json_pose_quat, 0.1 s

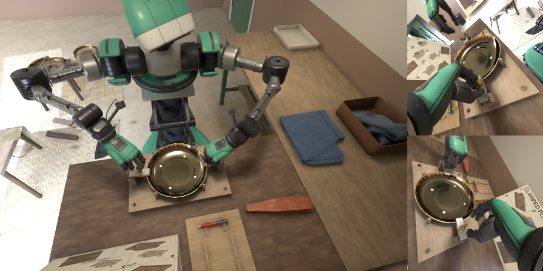R 529 -147 143, 0 0 -100, 67 74 0, 30, tips 15 24 125, 24 69 126, 6 69 126, -10 40 66, -21 39 60. L 529 145 78, 0 0 -100, -8 100 0, 9, tips 22 -35 124, 24 -62 126, 6 -56 124, -10 -40 59, -21 -40 53. Base. Camera 934 12 796, -59 13 -80, 18 98 2
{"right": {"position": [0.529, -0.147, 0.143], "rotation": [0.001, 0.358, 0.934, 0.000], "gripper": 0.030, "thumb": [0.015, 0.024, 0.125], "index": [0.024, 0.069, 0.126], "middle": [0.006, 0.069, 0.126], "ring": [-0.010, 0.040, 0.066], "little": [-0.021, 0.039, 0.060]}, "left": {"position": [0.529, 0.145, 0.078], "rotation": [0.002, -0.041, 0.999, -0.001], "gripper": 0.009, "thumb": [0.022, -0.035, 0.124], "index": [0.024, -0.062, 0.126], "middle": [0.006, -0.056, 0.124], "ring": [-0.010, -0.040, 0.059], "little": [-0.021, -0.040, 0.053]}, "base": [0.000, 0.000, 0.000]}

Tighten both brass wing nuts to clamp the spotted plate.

{"right": {"position": [0.528, -0.147, 0.143], "little": [-0.021, 0.039, 0.059]}, "left": {"position": [0.528, 0.144, 0.078], "rotation": [0.005, 0.215, 0.977, 0.001], "gripper": 0.000, "thumb": [0.014, -0.052, 0.118], "index": [0.022, -0.049, 0.122], "middle": [0.006, -0.052, 0.122], "ring": [-0.010, -0.041, 0.057], "little": [-0.021, -0.041, 0.052]}}
